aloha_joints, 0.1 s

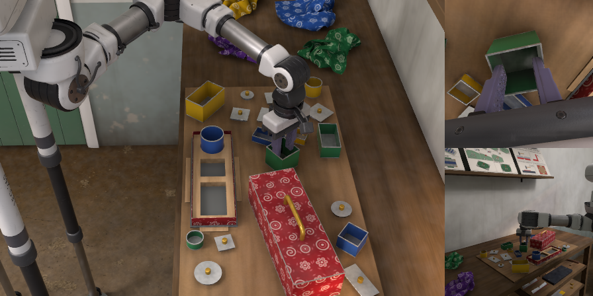R joints -59 95 99 106 87 81 7, 726 59 69, 0 0 -100, -79 -61 0, 34. Torso joints 665. Base. Camera 553 -949 1037, 2 72 -69, 100 -2 0
[-1.030, 1.655, 1.721, 1.841, 1.524, 1.406, 0.116, 0.31, 0.665, 0.000, 0.000, 0.000]

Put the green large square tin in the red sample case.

[-1.037, 1.683, 1.689, 1.850, 1.491, 1.428, 0.099, 0.33, 0.665, 0.000, 0.000, 0.000]
